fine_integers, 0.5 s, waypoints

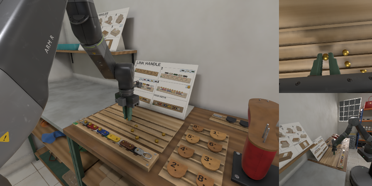R 606 -54 41, 0 0 -100, -45 -89 0, 14. Base. Camera 42 -203 381, 93 15 -35, 15 -99 -1
60559,-5352,4082,-30510,7335,-60,1356,0,0,0

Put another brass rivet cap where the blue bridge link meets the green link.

52863,-501,6413,-30515,7336,-29,773,-8,0,0
